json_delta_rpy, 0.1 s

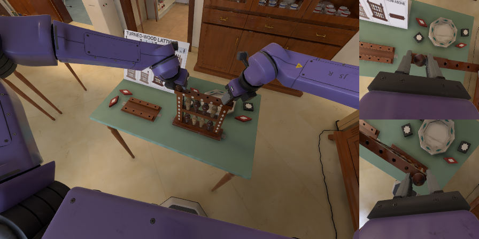R 533 -97 277, 28 18 -94, 54 -84 0, 38. L 571 107 278, 52 -12 -85, -18 -98 2, 38. Base. Camera 120 14 696, 55 11 -83, 20 -98 0

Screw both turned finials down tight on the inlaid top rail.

{"right": {"position": {"x": -0.2, "y": -0.4, "z": 0.0}, "rotation": {"roll": -2.2, "pitch": 3.4, "yaw": 0.1}}, "left": {"position": {"x": -0.5, "y": -0.4, "z": -0.2}, "rotation": {"roll": 0.6, "pitch": 3.8, "yaw": 1.2}}}
